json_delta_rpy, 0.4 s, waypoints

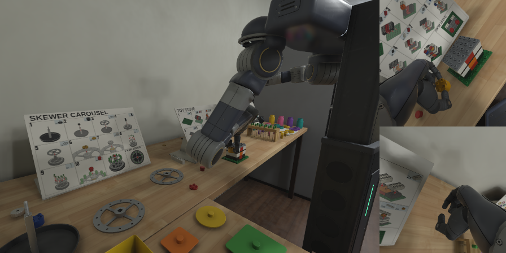R 637 -230 196, 0 0 -100, 100 0 0, 5, tips 18 32 107, 18 62 108, 7 44 74, -10 40 66, -21 39 60. L 314 55 71, 0 0 -100, -99 16 0, 16, tips 17 -25 107, 17 -67 108, 6 -44 63, -10 -41 57, -22 -42 52. Base. Camera -285 678 373, 83 -52 -21, -53 -85 2

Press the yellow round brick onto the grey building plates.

{"right": {"position": {"x": 0.3, "y": -0.5, "z": -0.3}, "thumb": {"thumb_x": 0.0, "thumb_y": -0.2, "thumb_z": 0.0}, "index": {"index_x": -0.1, "index_y": -0.6, "index_z": -0.3}, "middle": {"middle_x": 0.0, "middle_y": 0.1, "middle_z": 0.2}, "ring": {"ring_x": 0.0, "ring_y": 0.0, "ring_z": -0.4}, "little": {"little_x": 0.2, "little_y": 0.0, "little_z": 0.0}}, "left": {"position": {"x": 29.4, "y": -40.0, "z": 34.2}, "rotation": {"roll": 0.1, "pitch": -0.2, "yaw": 11.0}, "grip": 0.01, "thumb": {"thumb_x": 1.3, "thumb_y": -15.1, "thumb_z": -6.1}, "index": {"index_x": 3.6, "index_y": 16.0, "index_z": -7.9}, "middle": {"middle_x": 0.0, "middle_y": -0.2, "middle_z": -0.2}, "ring": {"ring_x": -0.1, "ring_y": -2.3, "ring_z": -1.3}, "little": {"little_x": 0.3, "little_y": -0.2, "little_z": -0.3}}}
